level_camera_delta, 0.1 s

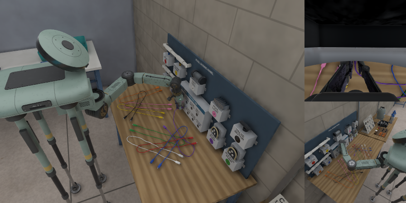R 214 1005 1162, 19 98 7, 36 0 -93, 12. Base. Camera 1072, 0 63 77, 100 0 0

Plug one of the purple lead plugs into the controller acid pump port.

R507500502500500500488 B500500500
